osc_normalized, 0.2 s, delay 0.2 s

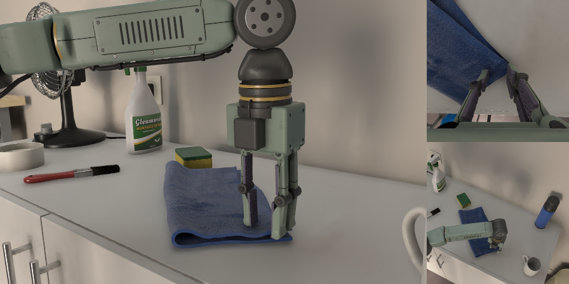R 213 -708 34, 2 -3 -100, -78 -63 0, 36. Camera -233 -536 236, 95 -22 -21, -23 -97 -2

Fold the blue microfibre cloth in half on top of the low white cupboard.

[0.007, 0.002, -0.020, 0.000, 0.000, 0.000, 0.55]
